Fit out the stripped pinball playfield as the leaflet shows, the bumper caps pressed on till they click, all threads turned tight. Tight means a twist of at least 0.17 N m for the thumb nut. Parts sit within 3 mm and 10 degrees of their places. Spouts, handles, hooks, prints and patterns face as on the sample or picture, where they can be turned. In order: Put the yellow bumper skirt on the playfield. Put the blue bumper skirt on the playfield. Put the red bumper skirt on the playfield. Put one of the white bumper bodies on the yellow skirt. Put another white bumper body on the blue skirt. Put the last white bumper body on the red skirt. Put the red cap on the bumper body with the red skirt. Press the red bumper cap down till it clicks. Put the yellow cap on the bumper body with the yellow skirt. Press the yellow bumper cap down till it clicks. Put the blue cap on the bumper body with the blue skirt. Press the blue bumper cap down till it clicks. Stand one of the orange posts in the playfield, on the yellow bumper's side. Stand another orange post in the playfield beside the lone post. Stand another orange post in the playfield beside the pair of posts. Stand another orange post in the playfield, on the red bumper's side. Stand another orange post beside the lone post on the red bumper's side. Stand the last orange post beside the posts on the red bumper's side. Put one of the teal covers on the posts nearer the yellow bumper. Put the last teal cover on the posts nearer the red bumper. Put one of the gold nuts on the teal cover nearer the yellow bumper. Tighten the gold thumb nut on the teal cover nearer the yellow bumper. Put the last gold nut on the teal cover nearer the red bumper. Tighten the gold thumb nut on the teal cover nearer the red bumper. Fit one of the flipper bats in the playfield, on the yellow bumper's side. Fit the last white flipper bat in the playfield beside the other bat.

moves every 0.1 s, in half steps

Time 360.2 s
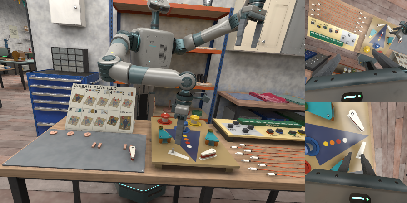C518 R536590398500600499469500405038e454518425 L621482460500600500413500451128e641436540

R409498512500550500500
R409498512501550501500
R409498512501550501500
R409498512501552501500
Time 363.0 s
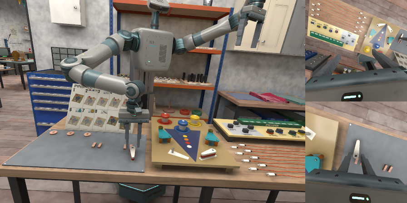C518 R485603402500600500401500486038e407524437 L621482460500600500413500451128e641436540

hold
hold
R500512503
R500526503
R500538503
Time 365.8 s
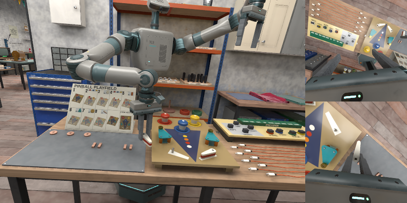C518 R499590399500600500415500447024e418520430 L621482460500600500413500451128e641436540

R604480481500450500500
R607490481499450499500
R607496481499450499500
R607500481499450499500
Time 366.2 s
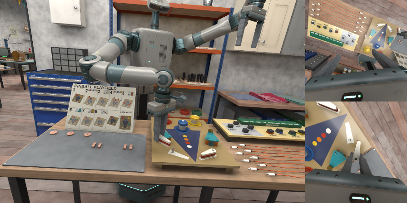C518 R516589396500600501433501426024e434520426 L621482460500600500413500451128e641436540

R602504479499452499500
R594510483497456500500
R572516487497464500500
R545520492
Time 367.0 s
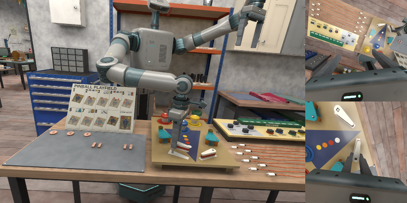C518 R532593393500600500454500411024e452520425 L621482460500600500413500451128e641436540

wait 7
R497498500
hold
hold
hold
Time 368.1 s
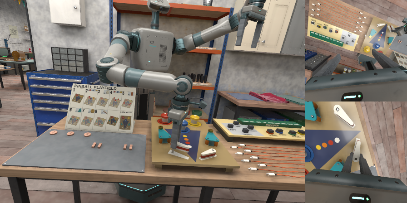C518 R531593393500600500454500411024e452520425 L621482460500600500413500451128e641436540

R500502503501498499500
R500508503501496499500
R500514503
R500518503
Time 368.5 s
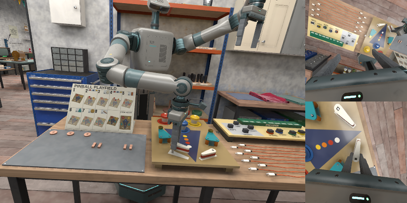C518 R532595393500600500455501411024e452521426 L621482460500600500413500451128e641436540

R497526503
R497532503
R497534503
R499536501
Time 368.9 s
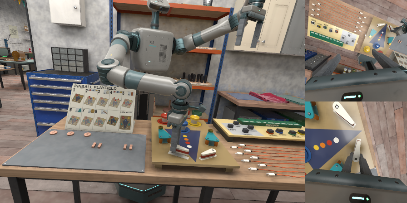C518 R532597393500600500455500411024e453522426 L621482461500600500413500451128e641436540

R499532501
hold
hold
hold
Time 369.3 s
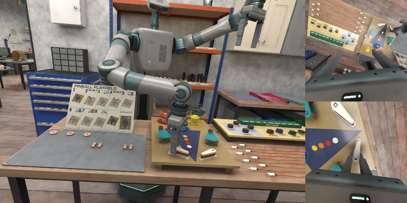C518 R532600393500600501455501411024e454523427 L621482460500600500413500451128e641436540

hold
R497520503
R497526503
R497528503
R497528503
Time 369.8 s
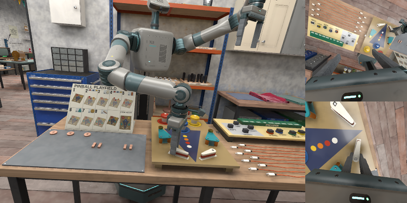C518 R532601393500600500455500411024e454524427 L621482460500600500413500451128e641436540

hold
hold
R499518501
R497512503
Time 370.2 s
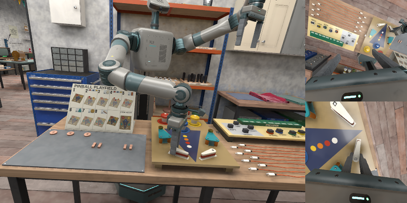C518 R532601393500600500455500411024e454524427 L621482461500600500413500451128e641436540

R497506503
R497502503
hold
hold
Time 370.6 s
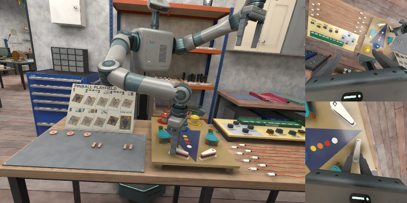C518 R532601393500600500455500411024e453524427 L621482460500600500413500451128e641436540

hold
R499502501500500500521
hold
hold
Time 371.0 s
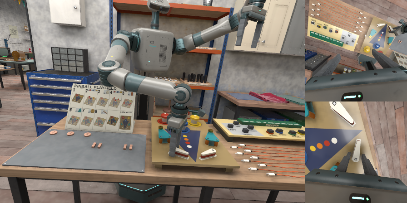C518 R531602393500600500455500411045e453524427 L621482460500600500413500451128e641436540

hold
R499488504
R499470504
R499446504
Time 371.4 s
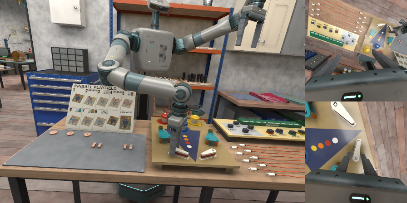C518 R532600393500600500455500411045e453523427 L621482460500600500413500451128e641436540

R499424504
R499408510
R499396518
R502390537
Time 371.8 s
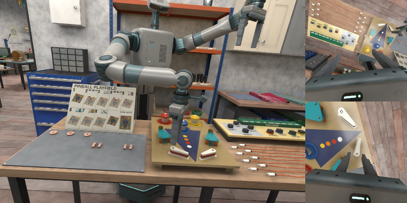C518 R532586395500600500455500411045e451518425 L621482460500600500413500451128e641436540

R501386555
R502388575
R503390589
R503396595
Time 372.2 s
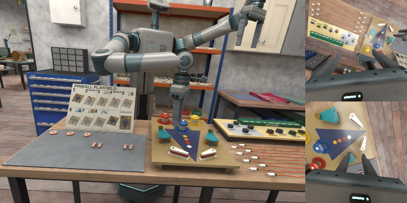C518 R532569406501600499455500411045e449512422 L621482460500600500413500451128e641436540

R503406589e501448487
R501424576e504446487
R501444555e502450489
R499466537e505474494
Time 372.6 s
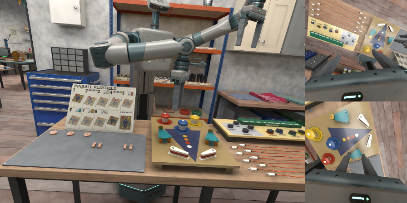C518 R533557417500600499455500411045e448504421 L621482460500600500413500451128e641436540

R500480521e506488497
hold
hold
hold
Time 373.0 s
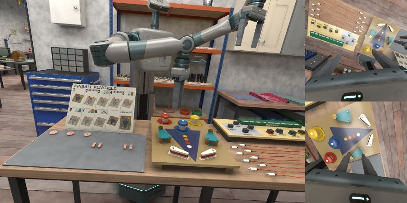C518 R533556418500600500455500411045e449502420 L621482460500600500413500451128e641436540

hold
hold
hold
hold
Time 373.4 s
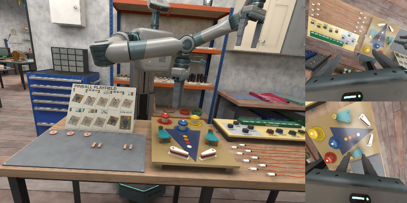C518 R533556418500600500455500411045e449502420 L621482460500600500413500451128e641436540

hold
hold
hold
hold
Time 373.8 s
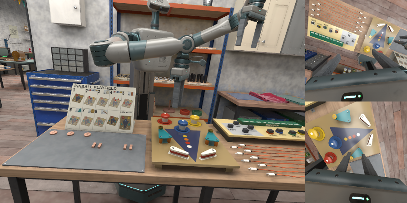C518 R533556418500600500455500411045e449502420 L621482460500600500413500451128e641436540

done
